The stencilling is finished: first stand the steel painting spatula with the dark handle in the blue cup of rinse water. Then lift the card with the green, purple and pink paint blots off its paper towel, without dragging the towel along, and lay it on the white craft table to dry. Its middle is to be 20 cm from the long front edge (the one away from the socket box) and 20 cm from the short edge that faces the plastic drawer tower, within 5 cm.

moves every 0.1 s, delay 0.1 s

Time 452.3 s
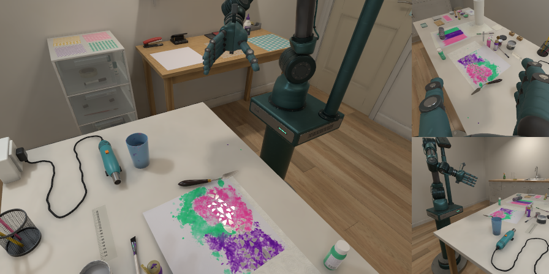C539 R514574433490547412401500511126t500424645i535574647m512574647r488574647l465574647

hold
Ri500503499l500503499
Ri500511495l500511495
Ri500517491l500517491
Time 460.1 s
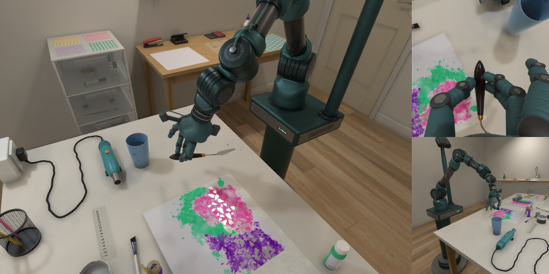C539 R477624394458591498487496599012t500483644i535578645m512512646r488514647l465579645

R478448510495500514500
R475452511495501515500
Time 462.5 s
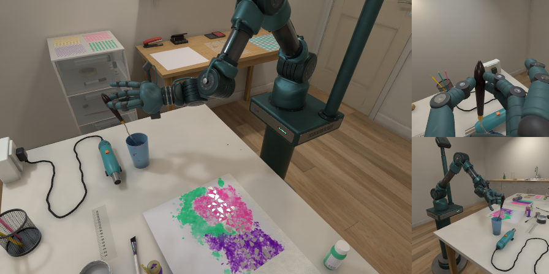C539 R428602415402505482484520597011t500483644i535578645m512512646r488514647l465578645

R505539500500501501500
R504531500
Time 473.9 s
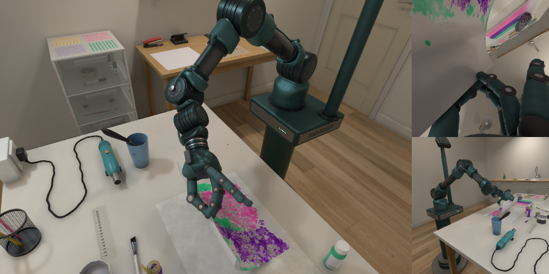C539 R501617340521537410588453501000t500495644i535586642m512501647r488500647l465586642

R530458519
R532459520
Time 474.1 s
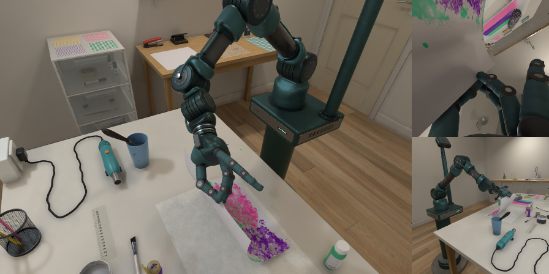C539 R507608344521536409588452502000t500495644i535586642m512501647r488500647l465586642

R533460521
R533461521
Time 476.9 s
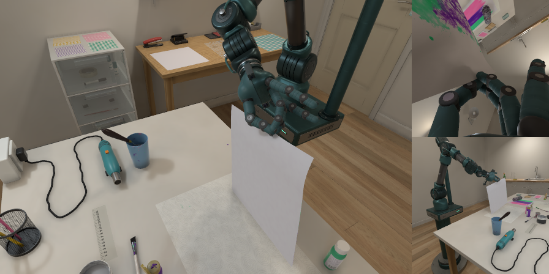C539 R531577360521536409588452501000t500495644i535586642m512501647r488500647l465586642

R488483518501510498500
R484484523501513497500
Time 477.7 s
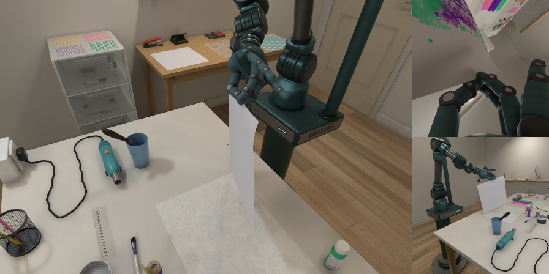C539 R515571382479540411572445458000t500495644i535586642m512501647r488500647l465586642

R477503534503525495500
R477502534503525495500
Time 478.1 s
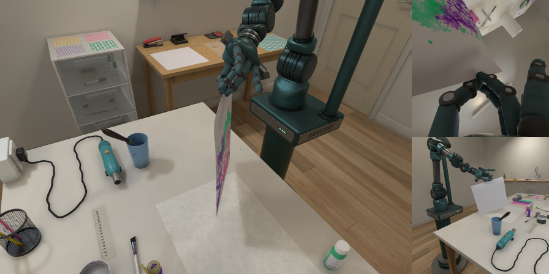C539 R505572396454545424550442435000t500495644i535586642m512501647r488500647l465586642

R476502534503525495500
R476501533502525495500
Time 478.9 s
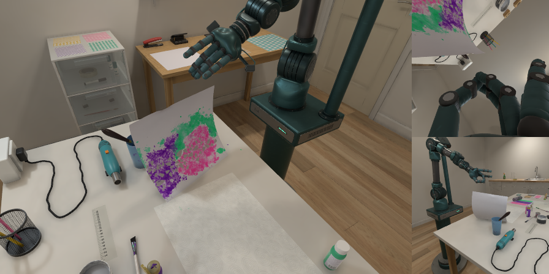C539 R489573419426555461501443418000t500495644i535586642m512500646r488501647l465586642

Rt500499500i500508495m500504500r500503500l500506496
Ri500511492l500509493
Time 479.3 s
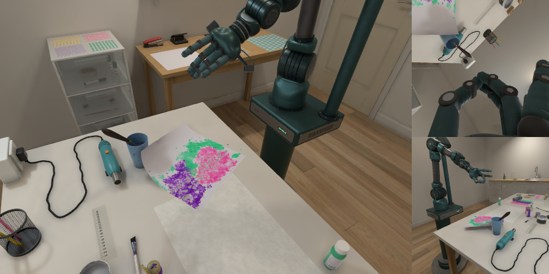C539 R489573419426555462500443418000t500495644i535596635m512503646r488504647l465593637

Rl500506495
Rr500499499l500504497
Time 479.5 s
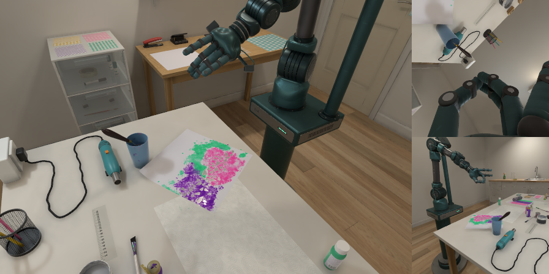C539 R489573419426555462500443418000t500495644i535600632m512503646r488504647l465598633

hold
Ri500501499m500501500
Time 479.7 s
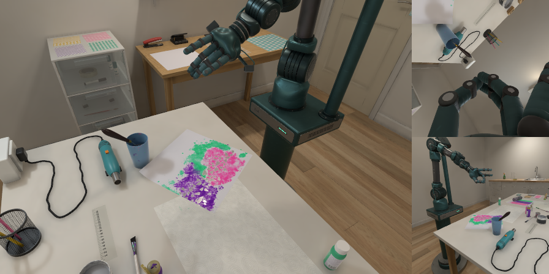C539 R489573419426555462500443418000t500495644i535600631m512503646r488504647l465600631

hold
hold
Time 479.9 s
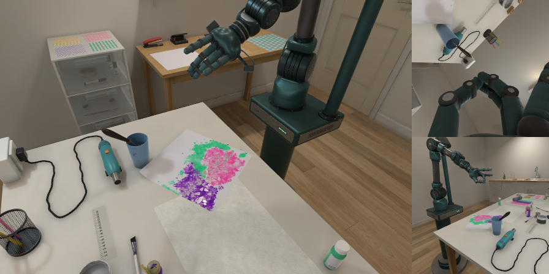C539 R489573419426555462500443418000t500495644i535600632m512503646r488504646l465600631

Rt500500499i500500499
hold
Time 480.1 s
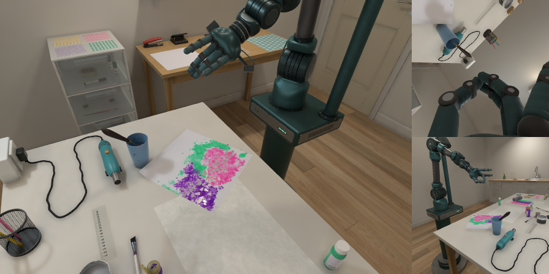C539 R489573419426555462500443418000t500495644i535599632m512503646r488504646l465600631

Ri500501499
Ri500502499l500499501
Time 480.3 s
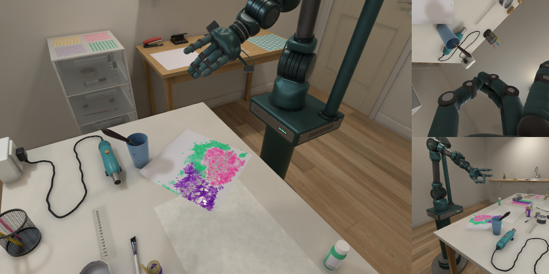C539 R489573419426555462500443418000t500495643i535597634m512503646r488504646l465600631

Ri500501499r500498500l500497502
R496506503504496499500
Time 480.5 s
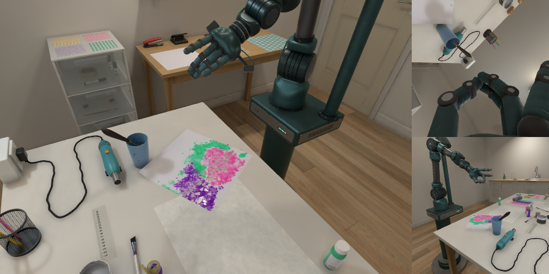C539 R489573419426555462500443418000t500495643i535598634m512503646r488504646l465599632

R491515507509491497500i500498501r500498499l500498502
R485527512517486495500i500496503l500495504
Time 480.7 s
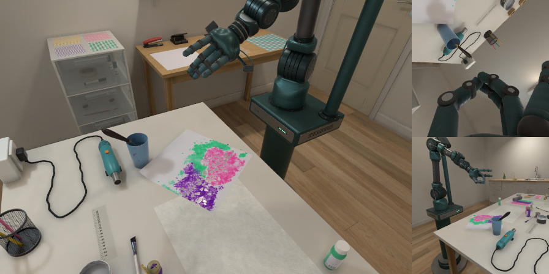C539 R487576420429559462503448415000t500494643i535597634m512503646r488503647l465597634

R481536515523481494500i500495503r500499499
R478541516526478493500i500495503l500497502
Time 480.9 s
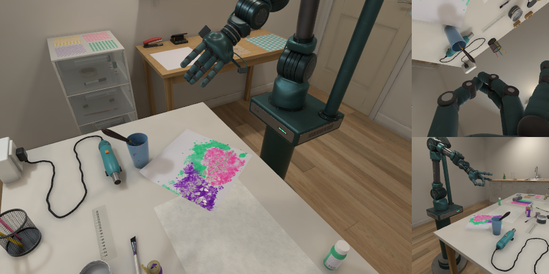C539 R484583423436567463512462409000t500494643i535594636m512503646r488503646l465594636

R477542517526478493500
R477542517527477492500l500499500
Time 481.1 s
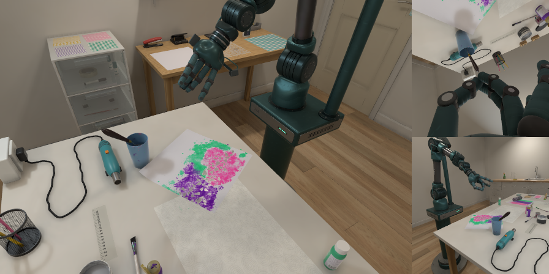C539 R479592427445576467525478406000t500494643i535591638m512503646r488503646l465593637

R478542516527477492500l500498501
R477543516527477493500
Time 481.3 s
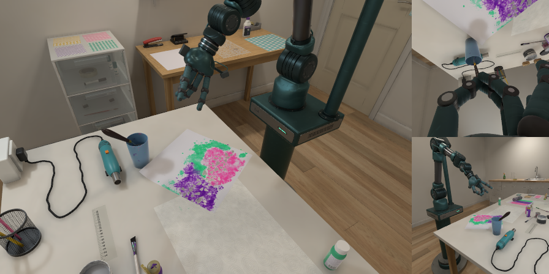C539 R475600430454585474539493408000t500494643i535591638m512503646r488503646l465592637

R478544516527478493500
R477544517525479493500l500499501
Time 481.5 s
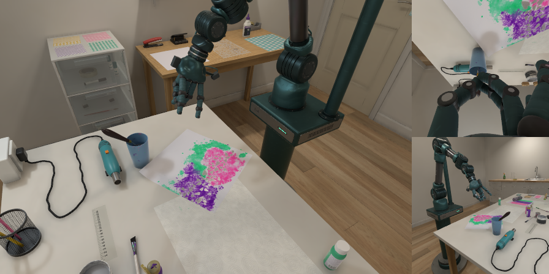C539 R470609433461591483553507416000t500494643i535591638m512503646r488503646l465592637

R478544516522482494500
R477545517519485495500
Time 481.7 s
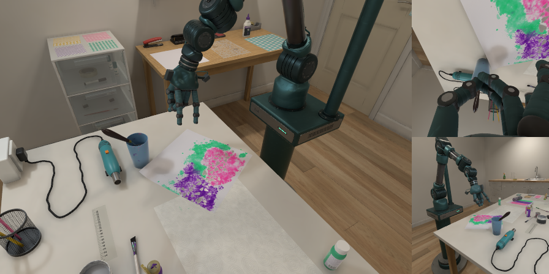C539 R466618437467594493564517425000t500494643i535591638m512503646r488504646l465591638

R477546517517487496500m500501500
R477546518515488497500t500500499
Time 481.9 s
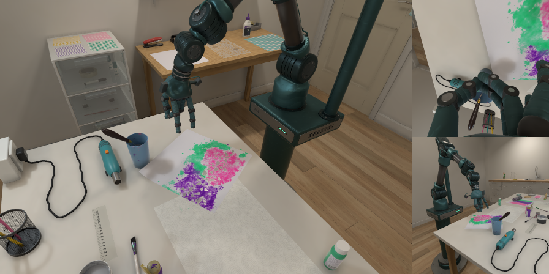C539 R461627440470595501572523434000t500494643i535591638m512503646r488504646l465591638

R478545518514488497500
R480540516512490497500
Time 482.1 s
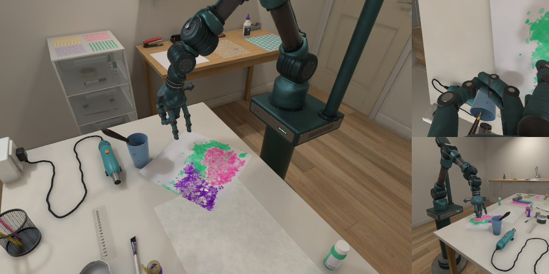C539 R457636444472596508577528443000t500494643i535591638m512504646r488503646l465591638

R485532512510492498500
R491520507506495499500
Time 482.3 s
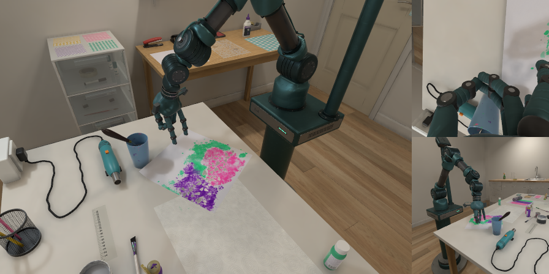C539 R454643447473595514581530450000t500494643i535591638m512504646r488503646l465591638

R496509503
R499502501501500500500
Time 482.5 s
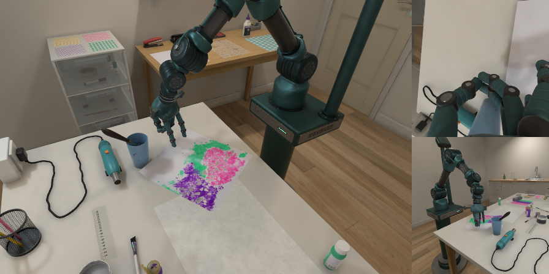C539 R453645448473595515582531452000t500494643i535591638m512504646r488503646l465591638

R500500500
hold
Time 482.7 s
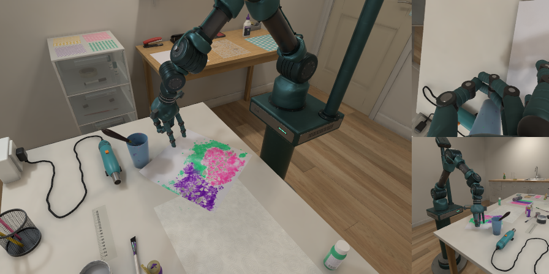C539 R453645448473595516582531452000t500494643i535591638m512504646r488503646l465591638

Rt500498501m500502501r500501501
Rt500484505i500503498m500515505r500510503l500502498
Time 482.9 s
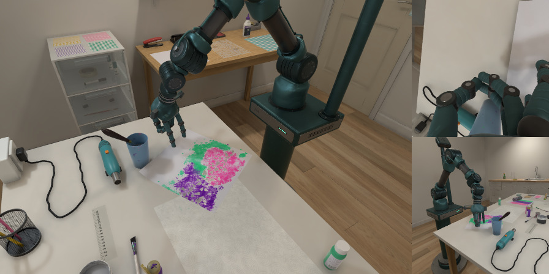C539 R453645448473595516582531452000t500494643i535591638m512504646r488503646l465591638

Rt500444506i500507496m500546507r500548506l500506495
Rt500417492i500510493m500582493r500586491l500509493
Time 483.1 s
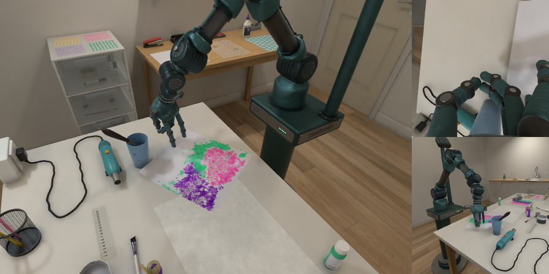C539 R453645448473595516582531452018t500481647i535594636m512519651r488516650l465592637

Rt500419482i500508493m500577484r500579485l500510492
Rt500441477i500503497m500549482r500556478l500507494
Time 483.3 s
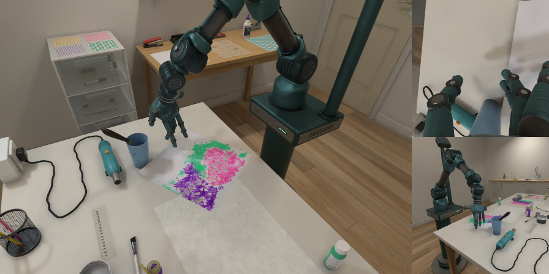C539 R453645448473595516582531452123t500433648i535599632m512575647r488575647l465599632

Rt500465479i500500499m500523486r500526483
Rt500480484i500499500m500510493
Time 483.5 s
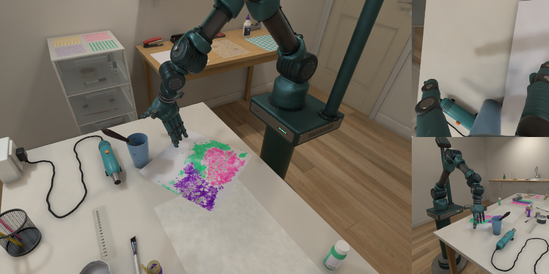C539 R453645448473595516582531452126t500408635i535597634m512593637r488598633l465602629

Ri500505495m500508494r500505495
Rm500507494
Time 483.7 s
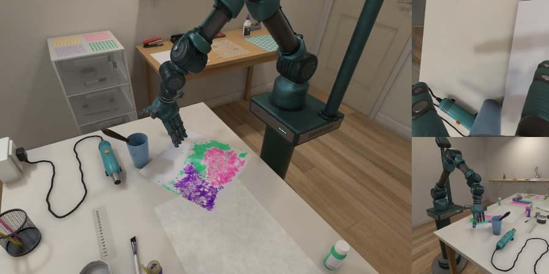C539 R453645448473595516582531452126t500401629i535595636m512598633r488598633l465602629

Rt500496495m500505495r500499500
Ri500506494m500503496r500504495
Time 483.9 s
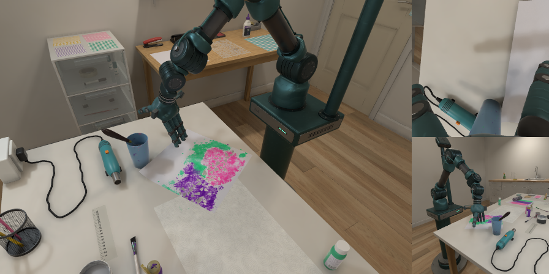C539 R453645448473595516582531452126t500398626i535597634m512601631r488597634l465602629

Rm500502498
R498503501499500499500i500505495m500503497
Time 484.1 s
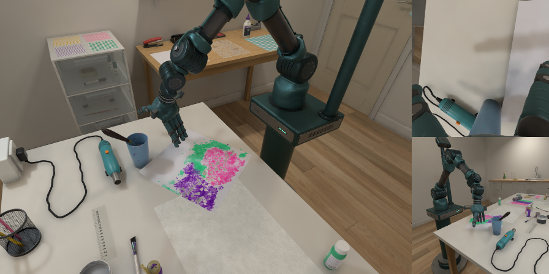C539 R453645448473595516582531452126t500398625i535598633m512600632r488597634l465602629

R496509502499500498500
R492517505498500496500
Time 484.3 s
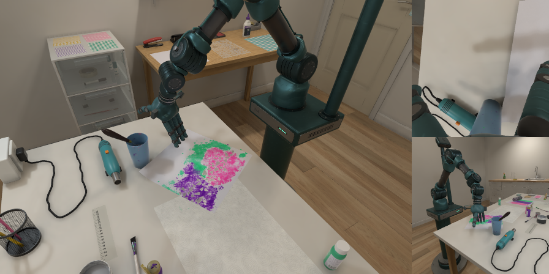C539 R452647448475596515582530452126t500398625i535598633m512600632r488598633l465602629

R489523506497500494500
R489525506496500494500
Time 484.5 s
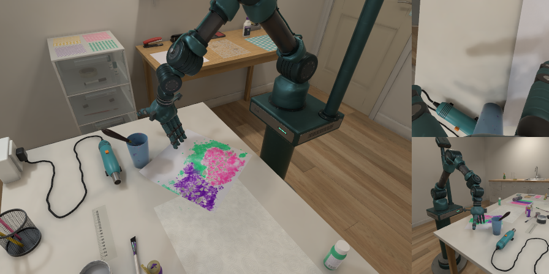C539 R450651449478597513583525451126t500398625i535598633m512599632r488598633l465602629

R492522504497500496500
R496517502498499498500
